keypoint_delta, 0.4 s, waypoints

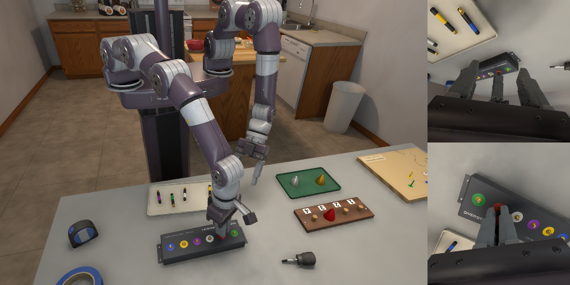R 46 609 439, 1 100 -1, -61 0 -79, 9. L 117 549 596, -26 83 -49, 85 -4 -52, 64. Camera 672, 2 57 82, 100 -3 0

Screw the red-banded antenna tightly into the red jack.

R499500500511500511492500487 L500500500
